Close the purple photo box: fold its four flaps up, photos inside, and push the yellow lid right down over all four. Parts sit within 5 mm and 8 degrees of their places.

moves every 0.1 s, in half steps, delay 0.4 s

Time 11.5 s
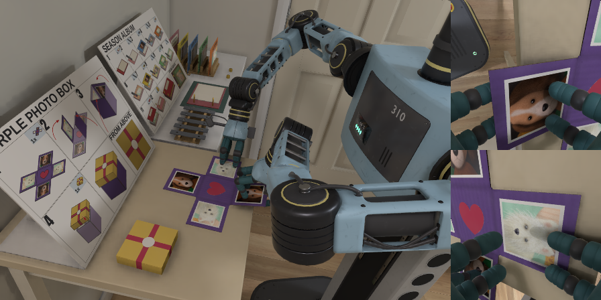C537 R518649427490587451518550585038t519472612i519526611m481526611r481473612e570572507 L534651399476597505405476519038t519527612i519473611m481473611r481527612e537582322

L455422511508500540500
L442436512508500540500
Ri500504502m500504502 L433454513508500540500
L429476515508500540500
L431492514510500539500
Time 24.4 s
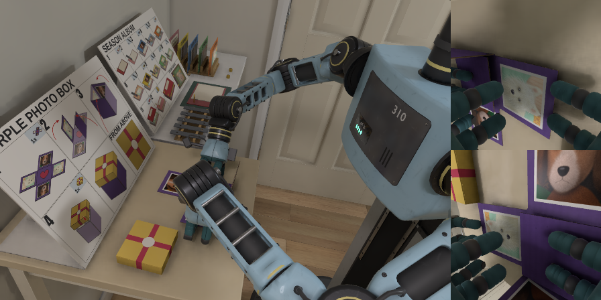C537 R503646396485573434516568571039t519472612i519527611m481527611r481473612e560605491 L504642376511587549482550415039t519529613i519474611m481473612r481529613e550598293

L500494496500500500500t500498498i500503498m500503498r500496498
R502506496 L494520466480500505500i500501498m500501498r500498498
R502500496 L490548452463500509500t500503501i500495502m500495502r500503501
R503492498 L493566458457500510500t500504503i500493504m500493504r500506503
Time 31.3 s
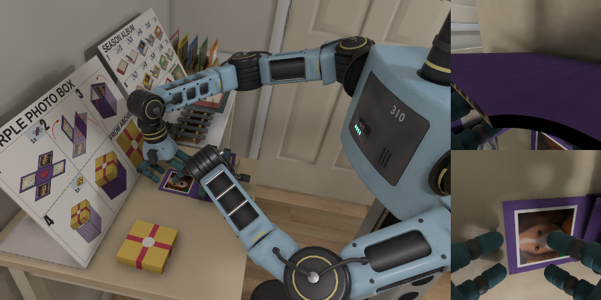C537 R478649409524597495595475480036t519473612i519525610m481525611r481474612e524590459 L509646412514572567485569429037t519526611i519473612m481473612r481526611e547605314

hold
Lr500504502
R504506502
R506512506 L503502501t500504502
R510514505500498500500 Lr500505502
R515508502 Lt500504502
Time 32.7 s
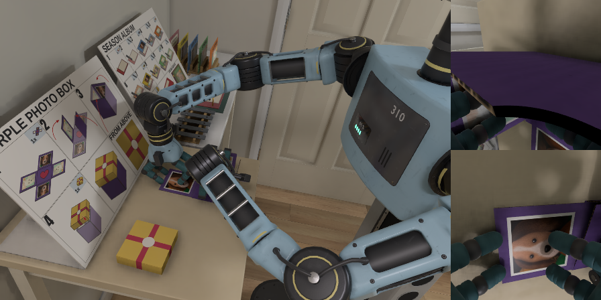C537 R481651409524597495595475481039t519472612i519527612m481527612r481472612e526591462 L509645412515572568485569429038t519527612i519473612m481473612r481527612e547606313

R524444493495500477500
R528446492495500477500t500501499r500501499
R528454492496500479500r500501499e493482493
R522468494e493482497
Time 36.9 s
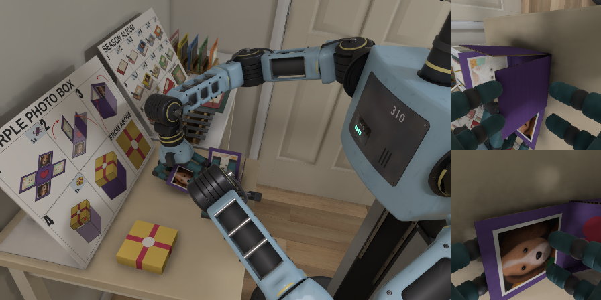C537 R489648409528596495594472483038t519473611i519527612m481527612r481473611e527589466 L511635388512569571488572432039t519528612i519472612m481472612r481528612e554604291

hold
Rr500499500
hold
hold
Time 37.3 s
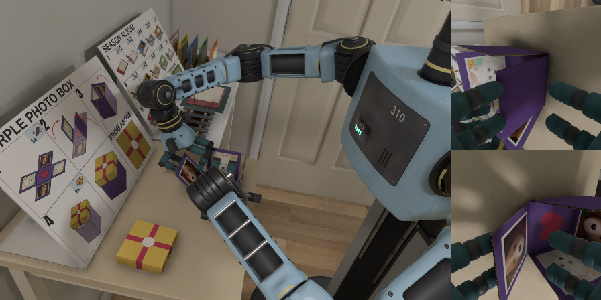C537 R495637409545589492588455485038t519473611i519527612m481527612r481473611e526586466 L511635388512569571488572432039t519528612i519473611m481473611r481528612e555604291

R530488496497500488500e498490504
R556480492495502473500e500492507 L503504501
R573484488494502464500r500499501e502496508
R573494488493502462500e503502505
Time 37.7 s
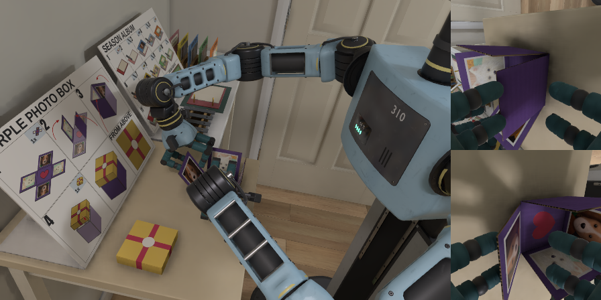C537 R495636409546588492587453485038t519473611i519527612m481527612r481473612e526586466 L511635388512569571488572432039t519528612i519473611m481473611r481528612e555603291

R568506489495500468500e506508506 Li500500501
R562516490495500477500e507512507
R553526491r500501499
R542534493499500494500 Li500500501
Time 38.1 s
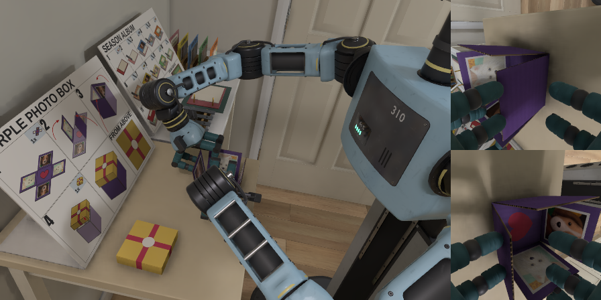C537 R505634408561579489578438486038t519473611i519527612m481527612r481472612e526585468 L511635388512569571488572432039t519528612i519473611m481473611r481528612e555604291

R532540495 Lm500500501
R521540496
R515536498
R511530498 Lm500501500
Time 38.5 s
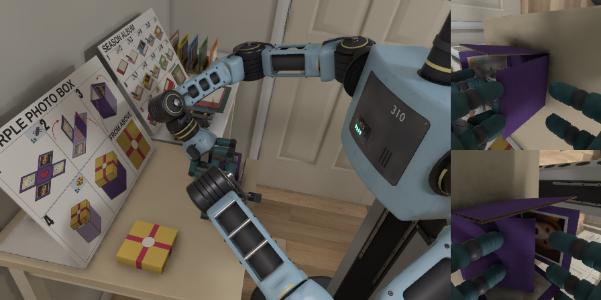C537 R515638406568572488571431487038t519473611i519527612m481527612r481473612e528587469 L511635388512569571488572432039t519528612i519473612m481473612r481528612e555604291

R507522500 Lm500501499
R504514500t500499501 Li500501499
hold
Rr500499501 Li500501499m500501499
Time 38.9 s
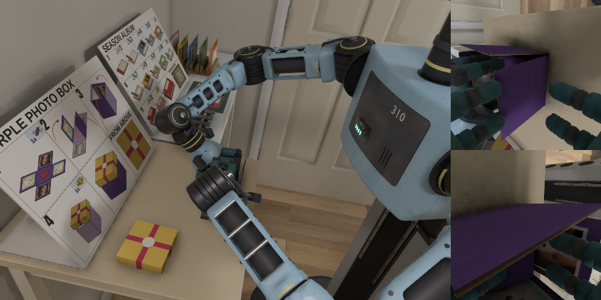C537 R518644405569572488571430488038t519473611i519527612m481527612r481473611e529590469 L511635388512569571488572432040t519528612i519472613m481472613r481528612e555604291

Lm500501499
Rt500498501
Rr500498501
Rt500497501
hold
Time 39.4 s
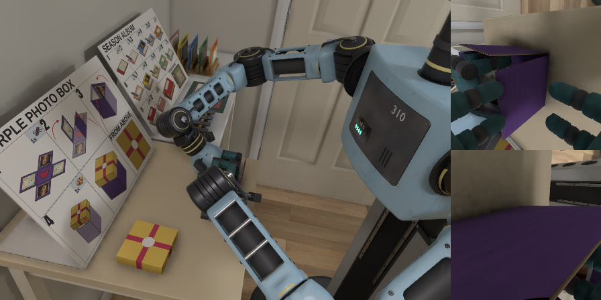C537 R518646405568572488571431487037t519474611i519527612m481527612r481474611e529591469 L511635388512569571488572432039t519528612i519473612m481473612r481528612e555604291

Rt500497502r500497502
Rt500497502
hold
Rt500496502
Li500500501
R503496501r500497501
R503490501
R500478500r500497501 Lm500500501
R494468501r500499500
R488460503r500500499
R482458504t500501499r500501499 L502502499m500501500
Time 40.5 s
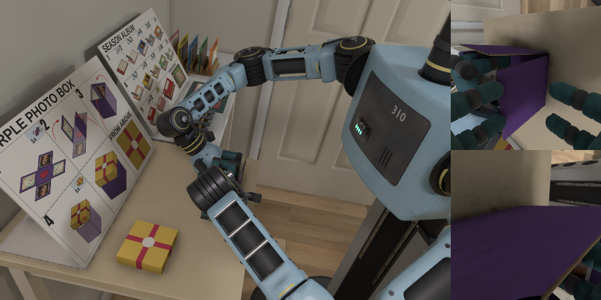C537 R518645405568572488571431487039t519472612i519527612m481527612r481472612e529590470 L511635388512569571488572432039t519528612i519473612m481473612r481528612e555604291

R472456503 L502494499
R464458506t500502499 L500484500497500499500m500501499
R453466508t500501499 L500474500488500503500m500501499
R447472509e478476469 L502468496477500505500i500500499
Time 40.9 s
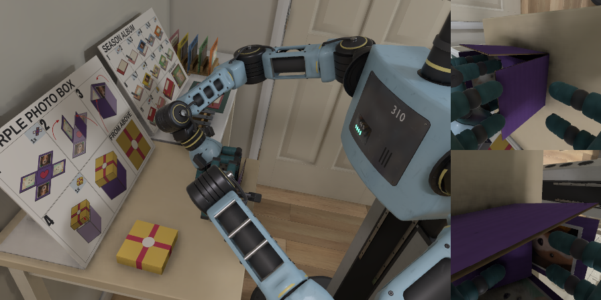C537 R517640406568572488571431487041t519471613i519527612m481527612r481472612e528588470 L511635388512569571488572432040t519528612i519472612m481472612r481528612e555604291

R434480503500500496500e472470447 L501466494466500506500
R426484498499500494500e468468428 L500470493462500507500
R444490497e473476437 L501478494470500504500
R471494499e484486463
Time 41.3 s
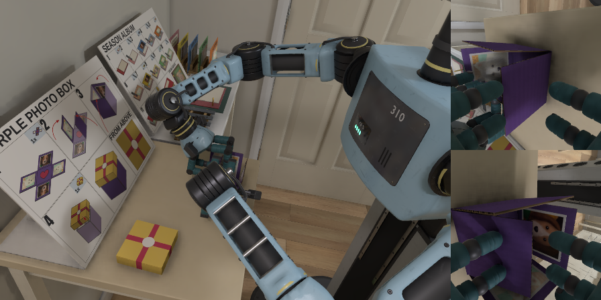C537 R509634407569572488571430487039t519472612i519527612m481527612r481473612e526585467 L511632388512572568487569429039t519528612i519473612m481473612r481528612e552601292

hold
R502498499501500502500
hold
hold
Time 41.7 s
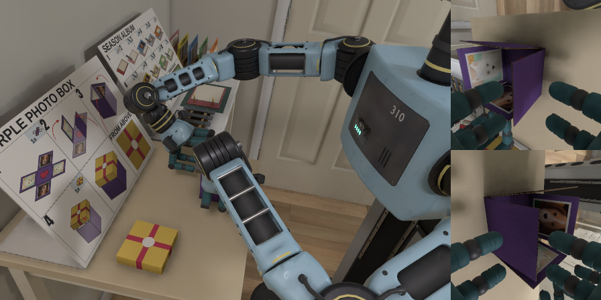C537 R498631407571569487568428488039t519472612i519527612m481527612r481473612e521581457 L510628387509584553486554417039t519528612i519473612m481473612r481528612e547594294

hold
R506488499503506505500t500489511i500514514m500514514r500487514 L499482487494502501500t500511511i500486514m500486514r500513514
R509478499507514512500t500478518i500524519m500524519r500476519 L493466469489502502500t500522518i500476519m500475519r500524519
R512464500513522520500t500464517i500536517m500536517r500464517 L471458450482502504500t500536517i500464517m500463517r500536517
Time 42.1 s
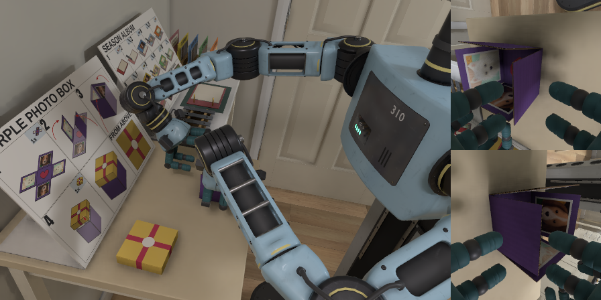C537 R498631407571569488568428488039t519472612i519527612m481527612r481473612e521580457 L511628386509585552486553416039t519528612i519473612m481473612r481528612e547594294

R514456501517526525500t500474509 L446466435475502506500t500526510m500472509
R518454498518530526500i500517502m500517502r500482502 L426478428469502507500t500514502i500483502m500483502
R521458496517530527500t500495500r500493500 L413488427468502505500t500505500i500493500
R526466496517532527500 L409496429468502505500
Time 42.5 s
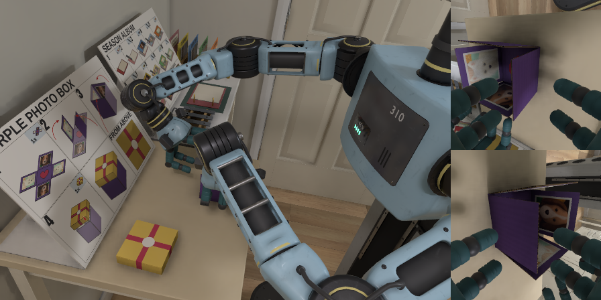C537 R498629407567573486571431483070t519457626i519543626m481543626r481457626e522578462 L509625383509587549485550415070t519543626i519457626m481457626r481543627e546590293

R529472494517532527500i500501500m500501500 L408502430469502507500r500501500
R532482495517532527500 L408508430467502508500
R536488494517530527500 L412518432466502509500
R538494493518530526500 L423538444466502509500
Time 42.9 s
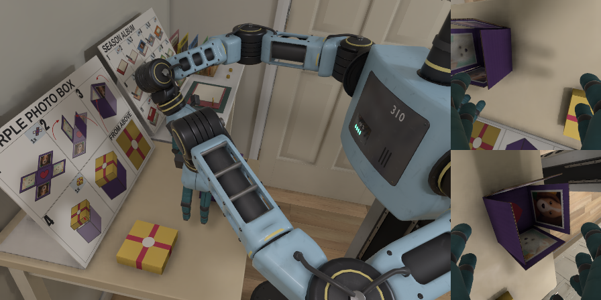C537 R501622406552584484576447463112t519435631i519565631m481565631r481434631e526572472 L497621371507594534482534408112t519565631i519434631m481434631r481565631e542583297

R538498493518530526500 L440560459467502508500
R535502492518530526500 L465568477472502508500
R531504493517530527500 L488564491481502507500
R525508494517530527500 L500542500
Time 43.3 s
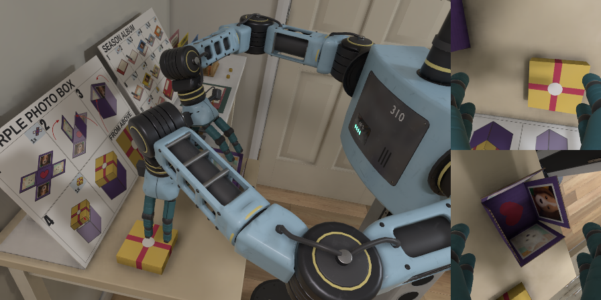C537 R506619406533593486575465444112t519434631i519566631m481566631r481434631e529569478 L481623359504599516480516403112t519566631i519434631m481434631r481566631e538577305

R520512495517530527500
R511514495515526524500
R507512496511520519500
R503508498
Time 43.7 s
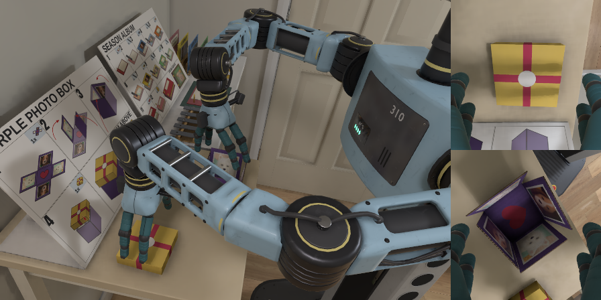C537 R511620405515599492567484428112t519434631i519566631m481566631r481434631e531566480 L474634355501600501478501402112t519566631i519434631m481434631r481566631e537579311

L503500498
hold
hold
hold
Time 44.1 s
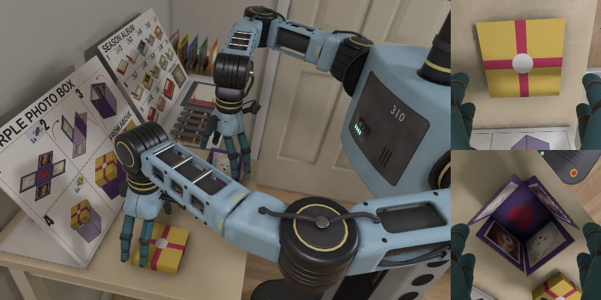C537 R512622404501600499557499418112t519434631i519566631m481566631r481434631e530565479 L474636355500600500478500402112t519566631i519434631m481434631r481566631e537579311

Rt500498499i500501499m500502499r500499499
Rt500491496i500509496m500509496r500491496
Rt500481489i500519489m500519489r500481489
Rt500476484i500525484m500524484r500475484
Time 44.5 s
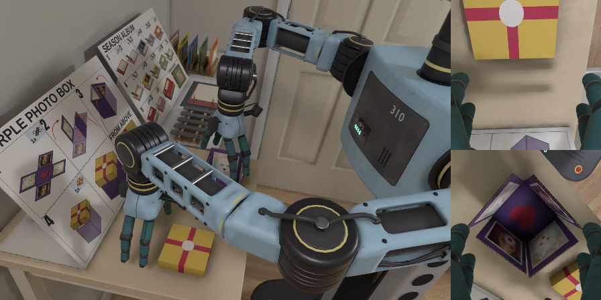C537 R512623404500600499556499417112t519434631i519566631m481566631r481434631e530565479 L474636355500600500478500402112t519566631i519434631m481434631r481566631e537579310

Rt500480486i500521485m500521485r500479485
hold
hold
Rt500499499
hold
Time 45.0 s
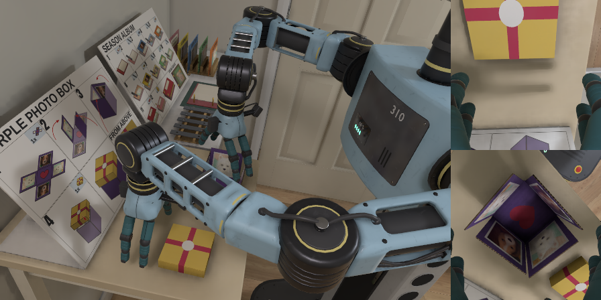C537 R512623404500600499556499417112t519413619i519585620m481585620r481415621e530565479 L474636355500600500478500402112t519566631i519434631m481434631r481566631e537579310

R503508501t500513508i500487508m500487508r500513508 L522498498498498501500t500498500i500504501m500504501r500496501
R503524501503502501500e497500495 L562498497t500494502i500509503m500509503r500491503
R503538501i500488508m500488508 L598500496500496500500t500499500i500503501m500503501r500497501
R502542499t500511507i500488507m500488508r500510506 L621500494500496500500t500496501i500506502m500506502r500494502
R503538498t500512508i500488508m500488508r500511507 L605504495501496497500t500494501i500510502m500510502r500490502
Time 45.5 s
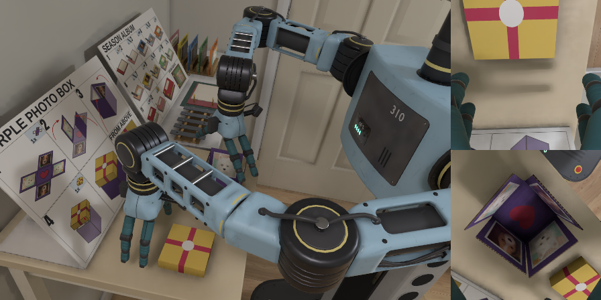C537 R512623404500600499556499417112t519406613i519594613m481594613r481406614e530566479 L475636355500600500478500402112t519566631i519434631m481434631r481566631e538579310

R503530501t500512508i500488508m500488508r500512508 L566514497t500492502i500512503m500512503r500488503
R501520502t500512506i500488506m500486506r500513507 L528528499t500502499i500496498m500496498r500504498
Rt500513503i500487504m500486504r500513504 L507542500t500501499i500499499m500499499r500502499
Rt500512501i500487502m500487502r500513502 L502544499t500506497i500490496m500489496r500510496
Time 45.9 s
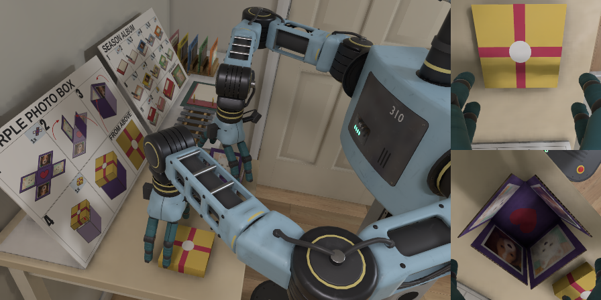C537 R512629405500600501556500417112t519422624i519579624m481579624r481421623e530567478 L490636355498600500480499402106t519562632i519440633m481440633r481560633e542582296

Rt500505500i500493501m500494501r500507501 L503538498
Rt500505500i500495500m500495500r500506500 L503526498t500503499i500494498m500494498
Rt500502500m500498500r500503500
Rt500505501i500495501m500495501r500506501
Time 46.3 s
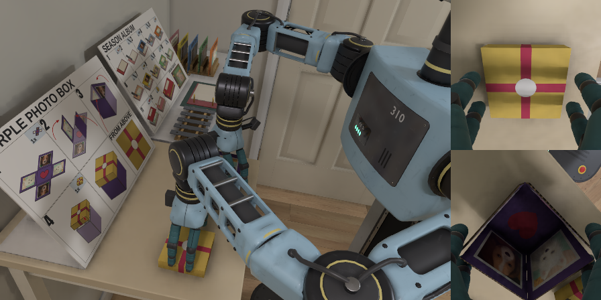C537 R512632405500600501556500417110t519438631i519564631m481563631r481435631e529568478 L495641354500600500481500402100t519559632i519443633m481444633r481557634e544585295

Rt500508501i500489502m500489502r500511502
Rt500510501i500485502m500485502r500515502
Ri500487502r500513502
Rt500507501i500489502m500488502r500511502
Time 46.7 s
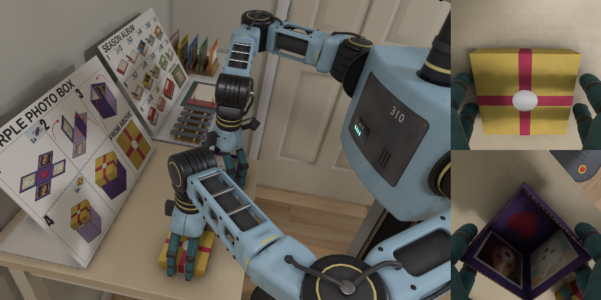C537 R512632405500600501556501417097t519444631i519557631m481557631r481443631e530568478 L495646354500600500481500402109t519563631i519437631m481438631r481563631e544587295

Rt500505501i500493501m500492501r500507501
Rt500503501i500496501m500495501r500504501 Lt500494500i500506500m500506500r500494500
Rt500501500i500499500m500498500r500502500 L503500501t500488500i500512500m500512500r500488500
R502498499t500499500i500501500m500501500r500499500 L503502501t500488500i500512500r500488500
R502496499t500497500i500503500m500503500r500497500 Lt500489500i500511500m500511500r500489500
R502490499t500495500i500505500m500505500r500495500 L502502499t500499501i500503501m500503501r500498501
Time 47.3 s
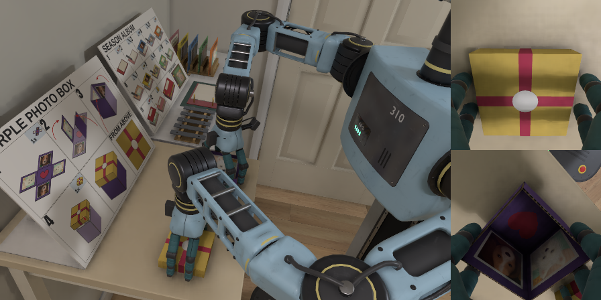C537 R512632405500600501556500417091t519446631i519554632m481554632r481446632e530568478 L495646354500600500481500402107t519561631i519438631m481438631r481562631e544587295

R503470501t500490500i500510500m500510500r500490500 L502502499t500496501i500509502m500509502r500493502
R504450507i500509499r500491499 Lt500492502i500515503m500515503r500487503
R504436533t499495500i500504500m500504500r500495500 L502504499t500491501r500486502
R504432561t499500500r500499500 L502502499
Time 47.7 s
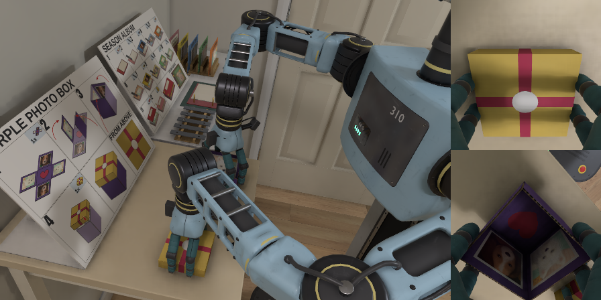C537 R512632405500600501556500417098t519443631i519557632m481558632r481443632e529568478 L495646354500600500481500402094t519554631i519444630m481444630r481555631e544587295

R506442590i500499500 L502488499t500491501
R506454606r500501500 L503468501501500502500
R507466615 L504436507504498502500
R508472617 L509408515505498504500
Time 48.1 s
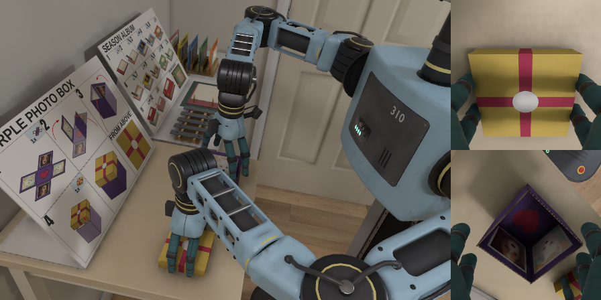C537 R512622409500600500556500417112t519435631i519564632m481565632r481435631e533565483 L495646355500600500481500402093t519554631i519445631m481445631r481554632e544587295

R509476619 L516394530508498505500
R509478619 L520396544508500505500
R508482620 L527410563508500505500
R507484618 L532426579508500505500
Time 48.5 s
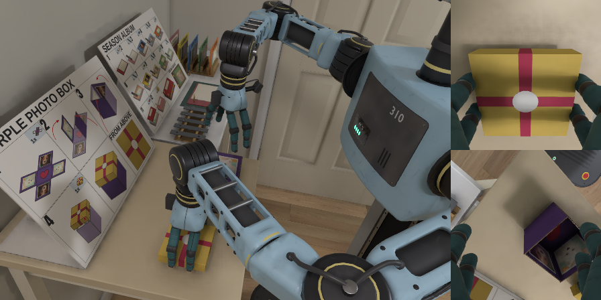C537 R513615428500600500556500417111t518436631i519564632m481564632r481436632e548565497 L496637356499600501481501402093t519554631i519445631m481445632r481554632e543583294

R506488602 L538446592509500506500
R506490578 L540462600509500506500
R505494546 L543478605509500504500
L544488607509498504500
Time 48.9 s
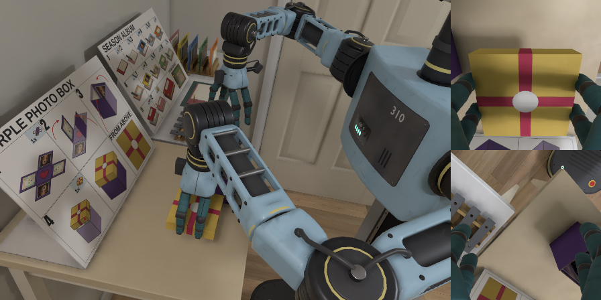C537 R514612449500600500556500417111t518436631i519564632m481564632r481436632e565567505 L500621366495600506482505402093t519554631i519445631m481445632r481554632e541578297

R503498505 L544496607508498505500
L543502605508500505500
L538508589
L530514568
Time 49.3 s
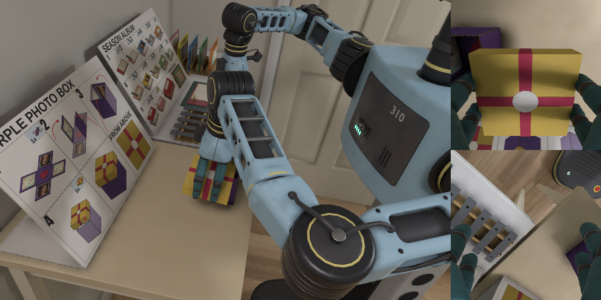C537 R514611459500600500556500417111t518436631i519564632m481564632r481436632e572568507 L506616384492599510482509402093t519554631i519445631m481445632r481554632e537576308

L519512538504500502500
hold
hold
hold
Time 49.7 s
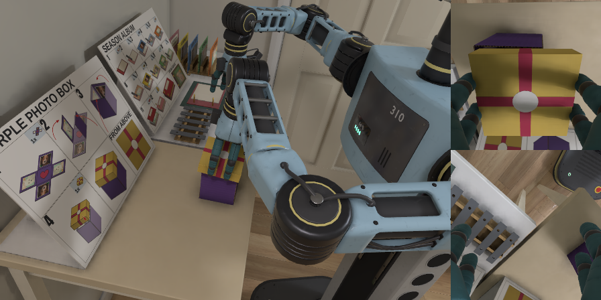C537 R514611459500600501556500417111t518436631i519564632m481564632r481436632e573568507 L512617400491599513482511402093t519554631i519445631m481445632r481554632e536577320

hold
hold
L502496496
L503496493
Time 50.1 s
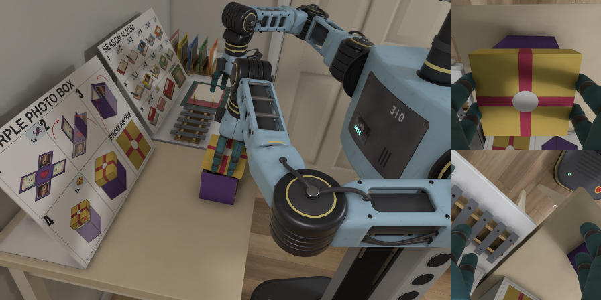C537 R514611459500600501556500417111t518436631i519564632m481564632r481436632e572568507 L513618402490598514482512402093t519554631i519445631m481445632r481554632e536577321

L503508493500502500500
L504524495
L502528499
L499520503
L495508510
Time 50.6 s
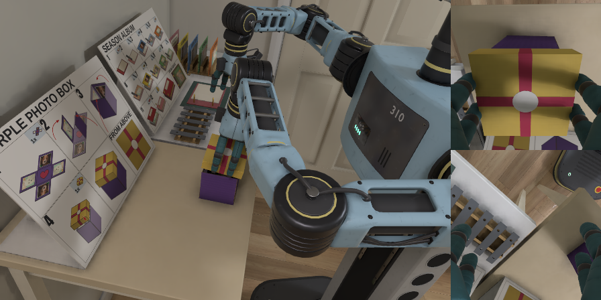C537 R514611459500600501556500417111t518436631i519564632m481564632r481436632e573568507 L513618402490598514482512402093t519554631i519445631m481445632r481554632e536577320

L492504517499500498500
L490506518491500494500
L492512514484500489500
L495516508478500488500
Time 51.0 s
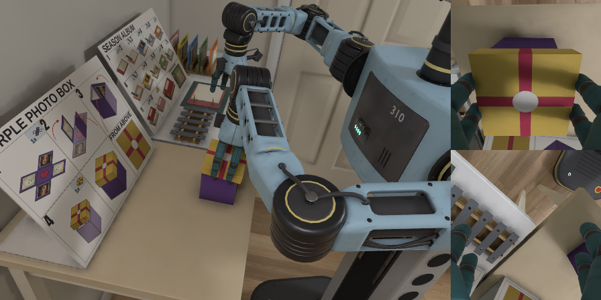C537 R514611459500600501556500417111t518436631i519564632m481564632r481436632e573568507 L513622402490599514481512403093t519554631i519445631m481445632r481554632e536579321

L498520504478500488500
L501524502
L503526498
L504524495499500498500
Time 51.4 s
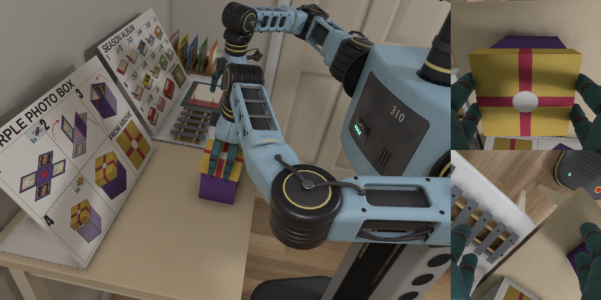C537 R514611459500600501556501417111t518436631i519564632m481564632r481436632e572568507 L511624405495600508481507402093t519554631i519445631m481445632r481554632e536578329

L504516495
hold
L502504499
hold
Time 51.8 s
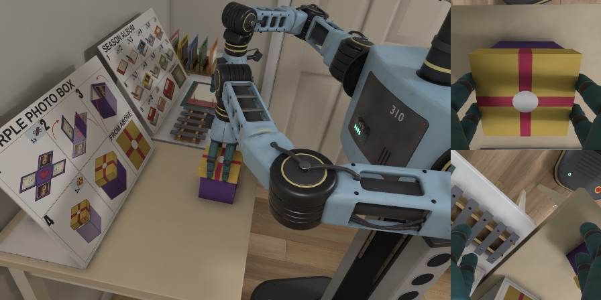C537 R514611459500600501556500417111t518436631i519564632m481564632r481436632e572568507 L511628405500600500482500402093t519554631i519445631m481445632r481554632e537579333

hold
L502500499t500493501i500511501m500511501r500490501
L502494499t500498501i500504501m500504501r500497501
L502478499t500501500i500499500m500499500r500501500
L502458496t500503500i500497500m500497500r500503500
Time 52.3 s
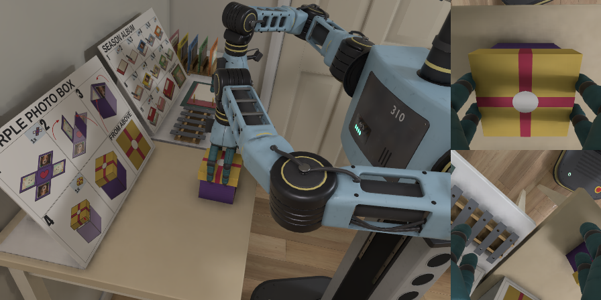C537 R515611459500600501556500417111t518436631i519564632m481564632r481436632e572568507 L511629405500600500482500402093t519554631i519445631m481445632r481554632e537579333

L512436485t500505500i500495500m500495500r500505500
L520424471t500511500i500490500m500490500r500511500
L532424452i500492500m500492500r500509500
L539434441r500505500e494460440
L538450439t500501500e497464441
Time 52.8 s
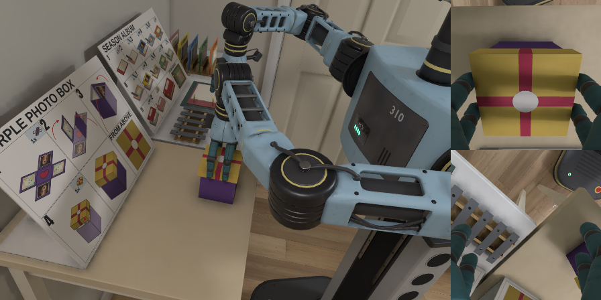C537 R514611459500600501556500417111t518436631i519564632m481564632r481436632e572568507 L512624405500600500482500402100t519557631i519442631m481442631r481558631e536576332

L532464450e499466452
L521478469e501478471
hold
hold
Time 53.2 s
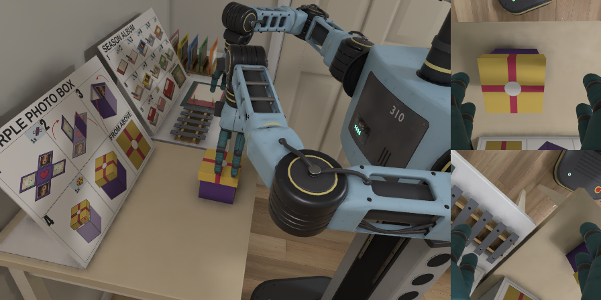C537 R514611459500600500556500417111t518436631i519564632m481564632r481436632e572568507 L517612396499600501481500402112t519567631i519434631m481434631r481566631e535570323

L503500498
hold
hold
hold
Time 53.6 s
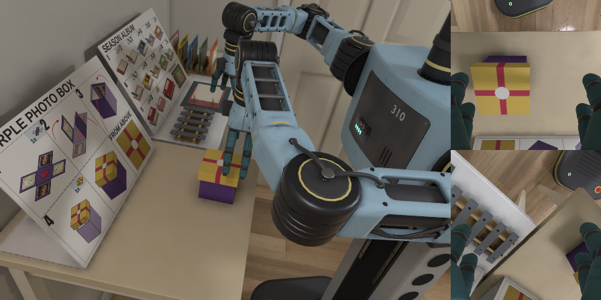C537 R514611459500600501556500417111t518436631i519564632m481564632r481436632e573567507 L519609393500600500482500402112t519566631i519434631m481434631r481566631e535568319

hold
hold
hold
hold
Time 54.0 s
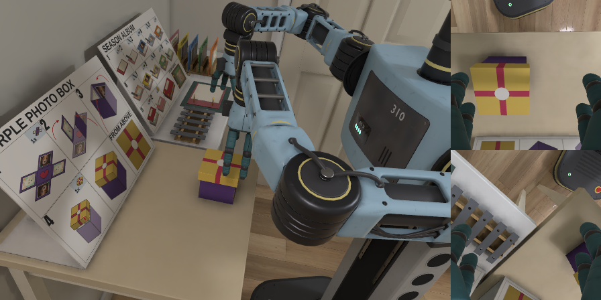C537 R514611459500600501556500417111t518436631i519564632m481564632r481436632e573567507 L519609393500600500482500402112t519566631i519434631m481434631r481566631e535568319

hold
hold
hold
hold
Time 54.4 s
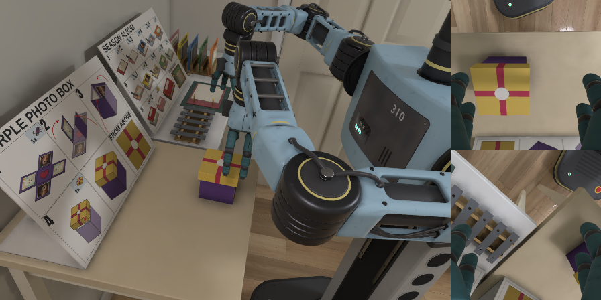C537 R514611459500600501556500417111t518436631i519564632m481564632r481436632e573567507 L519609393500600500482500402112t519566631i519434631m481434631r481566631e535568319

done
